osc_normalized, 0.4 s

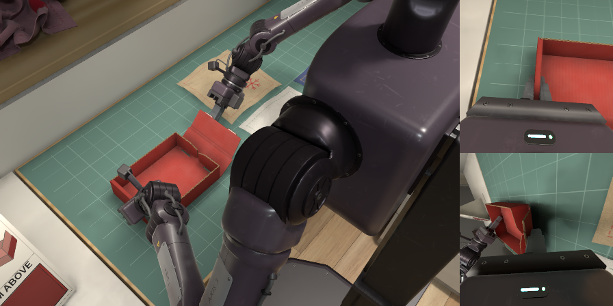R 488 -80 58, 0 71 -70, 0 -70 -71, 0. L 465 223 26, 60 1 -80, -1 -100 -1, 9. Base. Camera -75 503 979, 39 -47 -79, -74 -67 3

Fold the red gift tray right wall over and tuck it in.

[0.002, 0.073, 0.078, -0.169, 0.003, 0.003, 0.77, 0.000, 0.000, 0.000, 0.000, 0.000, 0.000, 0.96, 0.000, 0.000, 0.000]
